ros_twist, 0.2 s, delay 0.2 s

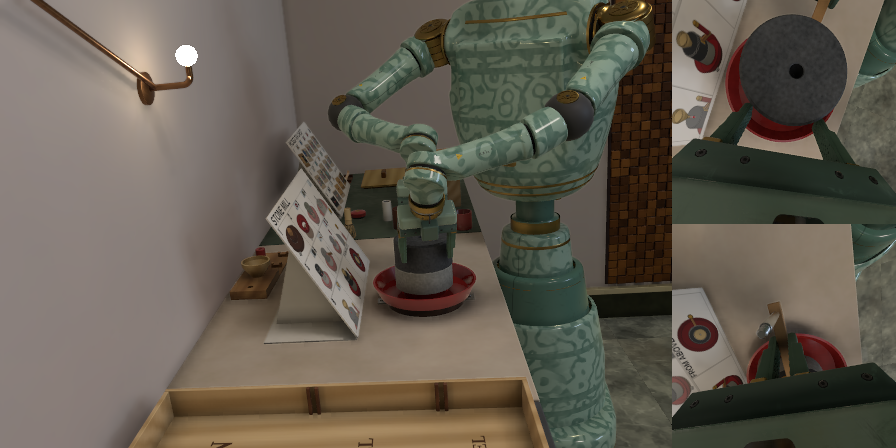R 359 -93 124, -11 -8 -99, -56 83 0, 13. L 502 15 131, -30 -28 -91, -70 72 1, 84. Base. Camera 1510 771 603, -67 -68 -30, -68 72 -10

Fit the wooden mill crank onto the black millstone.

right_twist: {linear: {x: 0.000, y: 0.000, z: 0.000}, angular: {x: 0.00, y: 0.00, z: 0.00}}
right_gripper: {position: 0.000}
left_twist: {linear: {x: 0.000, y: 0.000, z: 0.000}, angular: {x: 0.00, y: 0.00, z: 0.00}}
left_gripper: {position: 0.084}
cmd_vel: {linear: {x: 0.000, y: 0.000}, angular: {z: 0.00}}
